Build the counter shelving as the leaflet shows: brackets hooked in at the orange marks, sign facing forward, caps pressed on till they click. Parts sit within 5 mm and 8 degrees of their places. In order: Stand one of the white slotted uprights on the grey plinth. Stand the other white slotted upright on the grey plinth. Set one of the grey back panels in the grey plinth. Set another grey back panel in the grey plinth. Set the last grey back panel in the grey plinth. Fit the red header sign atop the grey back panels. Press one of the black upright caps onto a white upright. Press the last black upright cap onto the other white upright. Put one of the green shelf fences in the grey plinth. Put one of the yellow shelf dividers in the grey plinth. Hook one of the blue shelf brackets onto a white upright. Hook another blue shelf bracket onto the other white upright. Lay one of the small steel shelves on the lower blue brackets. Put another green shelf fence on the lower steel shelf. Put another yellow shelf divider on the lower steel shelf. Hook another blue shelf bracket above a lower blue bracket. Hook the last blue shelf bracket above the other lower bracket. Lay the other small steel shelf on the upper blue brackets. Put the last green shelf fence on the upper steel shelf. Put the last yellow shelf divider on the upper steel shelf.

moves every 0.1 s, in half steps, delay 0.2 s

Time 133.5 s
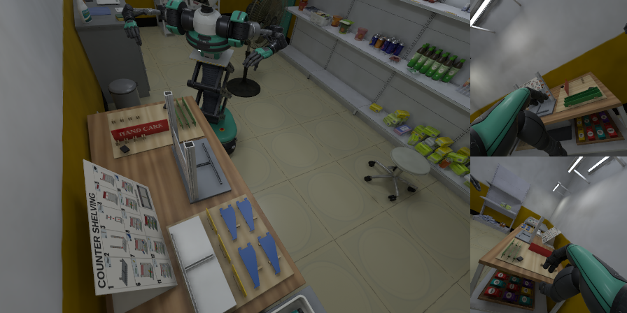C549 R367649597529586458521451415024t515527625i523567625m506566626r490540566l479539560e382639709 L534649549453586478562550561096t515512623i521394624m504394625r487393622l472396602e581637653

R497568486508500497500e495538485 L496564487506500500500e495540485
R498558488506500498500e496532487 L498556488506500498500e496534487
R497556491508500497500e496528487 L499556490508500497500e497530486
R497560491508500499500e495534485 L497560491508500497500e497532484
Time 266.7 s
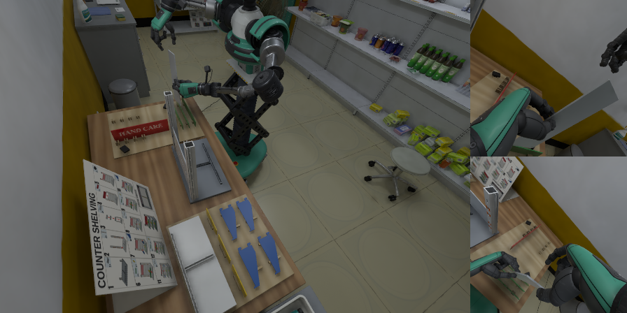C549 R431610511514598514421520442034t515511626i521583627m505538580r488565618l473578609e425588597 L438655507437518575576499565000t514462624i524449626m506447625r490458556l478458551e540610435

Ri501509497m501538508r501496474l502485463
Rt500496499m501518500l500498479
Rl501500495
R499500504r500500498l501500498 L499496498
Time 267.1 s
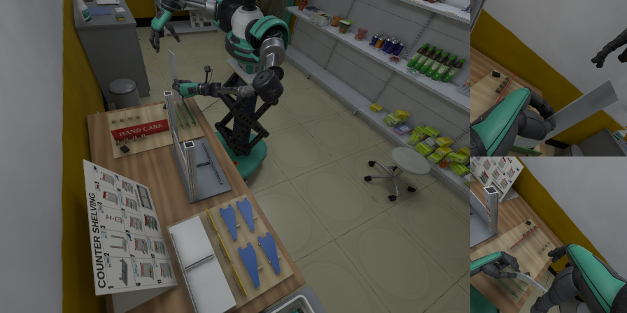C549 R431610511514598514421520442096t515489623i523603625m506599626r490540571l478538565e425588597 L438655507437518575576499565000t514462624i524449626m506447625r490458556l478458551e540610435

R496502520502496499500r500500498l501500498 L498478488501504502500
R491506543503492501500r500500498 L494452475500506506500
R484510571504486501500r500500498 L492424458501510508500
R479512594504482501500r500500498l500501499 L496404442497512509500
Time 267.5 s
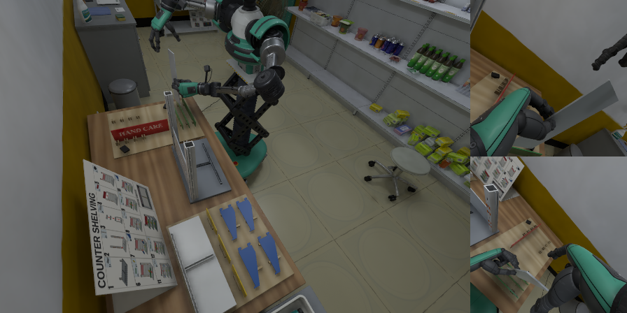C549 R430610513514598515422520441096t515488623i523602626m507606626r490540569l479538561e424588598 L438653505438517576577499563000t514462624i524449626m506447625r490458556l478458551e541609435

R475514608502482499500 L506400424490512508500
R474516612497482499500 L518408414480512503500
R477514602495484497500 L527426415473508494500
R479512589491486499500 L532442424470506491500
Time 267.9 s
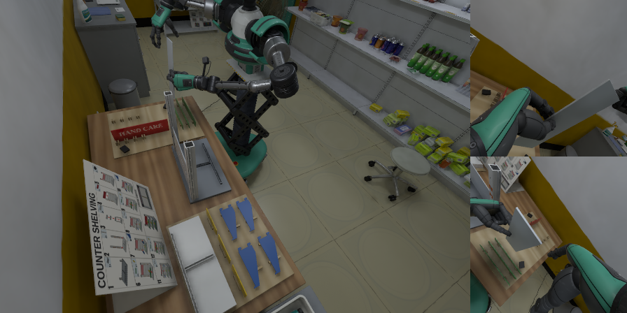C549 R426613533511598518429520433096t515488623i523602626m507606626r490540567l479539560e424593615 L438635492443518580582506557000t514462624i524449626m506447625r490458556l478458551e555603434

R481510582489488497500 L534450432466504488500
R477514594480486498500 L541452427460504480500
R473516610473486501500 L547450425451502472500
R474516618466486505500 L550452435447500469500
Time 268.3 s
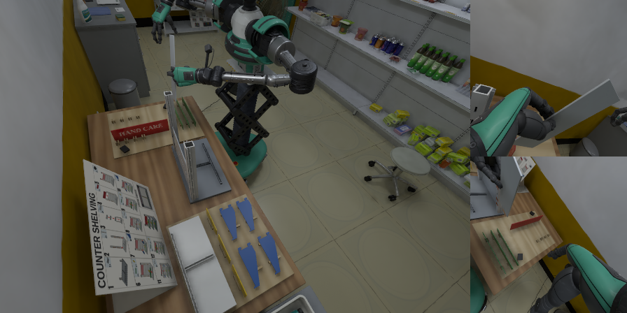C549 R422616551510599512436515424096t515488623i523602626m507606626r490540567l479539560e432598639 L444624476448540576585513551000t514462624i524449626m506447625r490458556l478458551e571599437

R476514618460488507500e679460632 L547454446447498469500
R476514618454490513500e695456599 L542454456447496467500t504483494i497511495r500499500
R474516618449494517500e692480569 L538452462446496465500
R475516614450498521500e660510537 L531448473444494466500
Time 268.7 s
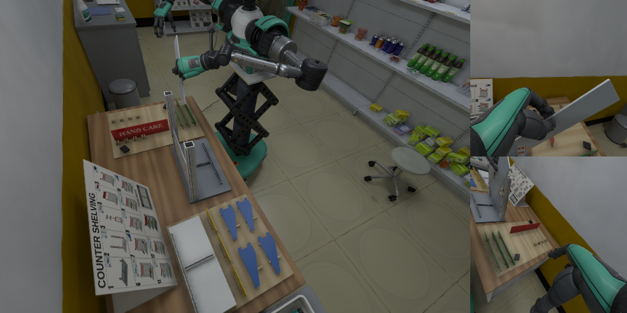C549 R416620573505599489445494417096t515488623i523602626m507606626r490540567l479539560e461594668 L455616462460574554587513548000t514462624i524449626m506447625r490458556l478458551e579598440

R475516601453502522500 L527442485445494468500
R482514578464502518500 L520440497446494470500
R488512552475502515500 L516442503448494471500
R494508527486500509500 L510454505458496476500
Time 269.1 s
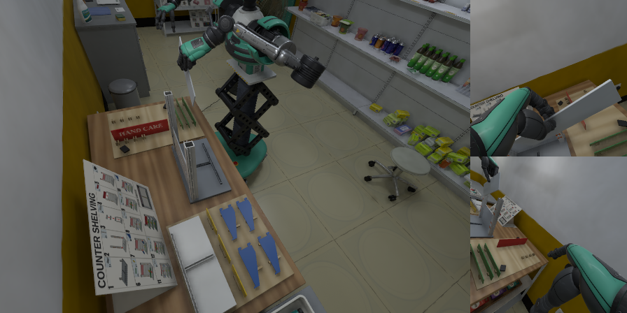C549 R411622593491590457450458424096t515488623i523602626m507606626r490540567l479539560e494595678 L462606454477595519587511548000t515462624i524449625m506447625r490457556l478458551e574594438

L506466504469496483500
L503482503482498491500
hold
L501498502499502498500
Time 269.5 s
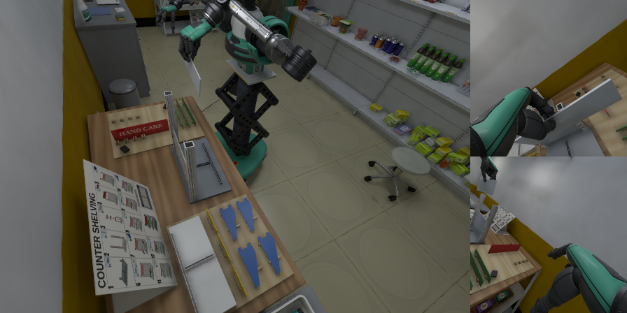C549 R410623598486585449452449428096t515488623i523602626m507606626r490540567l479539560e501601678 L465597454490599492586512549000t515462624i524449625m506447625r490457556l478458551e563587436

hold
hold
hold
B502506499
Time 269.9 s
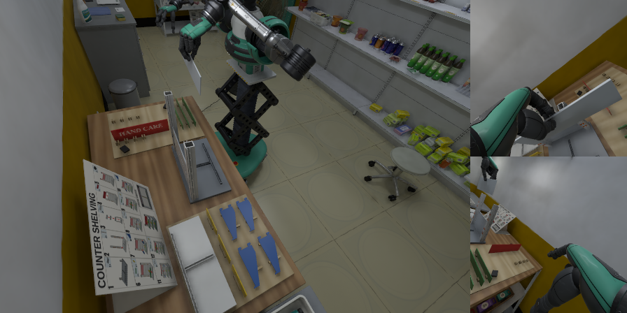C549 R410623598487585449452450428096t515488623i523602626m507606626r490540567l479539560e501601678 L465597454491599491587512548000t515462624i524449625m506447625r490457556l478458551e562586436

L501500502 B506517498
B512532497
B516544496
R501496485502500499500 B520553494
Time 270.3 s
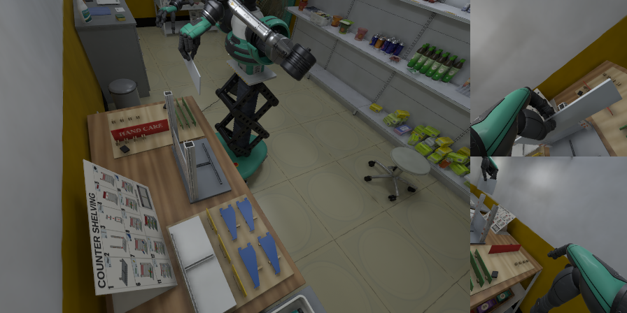C549 R411624596487585449452449429096t515488623i523602626m507606626r490540567l479539560e501601675 L465596452491599490587512548000t515462624i524449625m506447625r490457556l478458551e562586433

B521558494
B522559494
B520555494
B518547495
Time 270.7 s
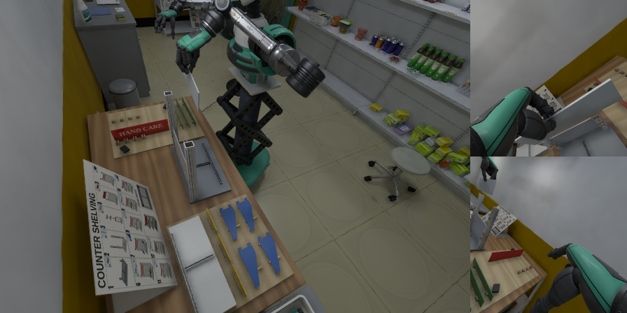C549 R414623572486585449451450429096t515488623i523602626m507606626r490540567l479539560e506601654 L467597427491599491588512546000t515462624i524449625m506447625r490457556l478458551e563586411

B513536496
B508523498
hold
hold
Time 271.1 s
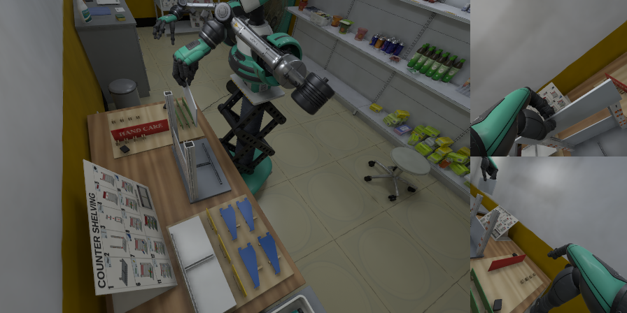C549 R417623555485585450450450429096t515488623i523602626m507606626r490540567l479539560e510601634 L467598409491599492588512545000t515462624i524449625m506447625r490457556l478458551e564586390

hold
hold
hold
hold
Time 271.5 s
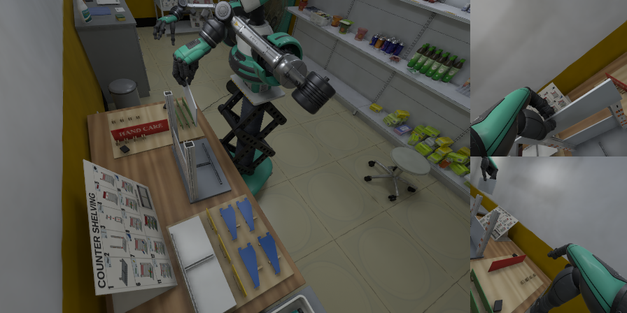C549 R417624556485585449450450430096t515488623i523602626m507606626r490540567l479539560e510601631 L467597410491599491588512545000t515462624i524449625m506447625r490457556l478458551e564586388

R502498499
hold
hold
hold
